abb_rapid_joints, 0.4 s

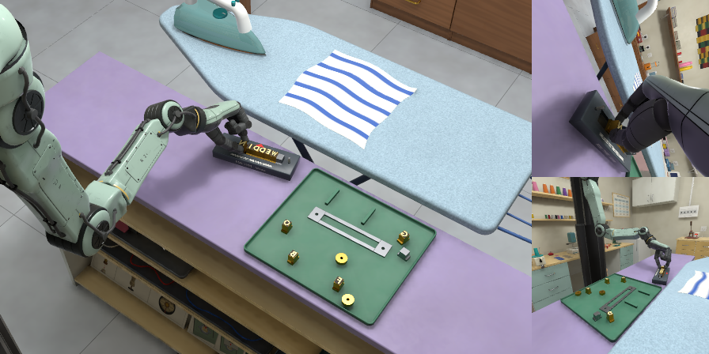R joints -37 6 87 -37 -49 6, 601 258 52, 42 -36 -83, 80 58 16, 4, tips 20 40 148, 21 71 150, 8 54 76, -13 52 67. Torso joints 762. Camera 43 -875 1408, 31 57 -76, 87 -49 -1
MoveAbsJ [-37.4,5.6,87.2,-36.6,-48.6,5.9], vmax, fine, tool0;
g_MoveTo 3.6;
Set_thumb [19.8,39.6,148.2];
Set_index [21.3,70.7,150.0];
Set_middle [8.1,53.9,76.1];
Set_ring [-13.4,52.0,67.1];
Set_torso [761.9];

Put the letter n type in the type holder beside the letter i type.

MoveAbsJ [-37.2,8.5,85.1,-33.9,-53.5,1.3], vmax, fine, tool0;
g_MoveTo 0.0;
Set_thumb [21.6,57.3,142.4];
Set_index [24.4,52.5,143.1];
Set_middle [8.0,53.6,76.6];
Set_ring [-13.4,52.0,67.0];
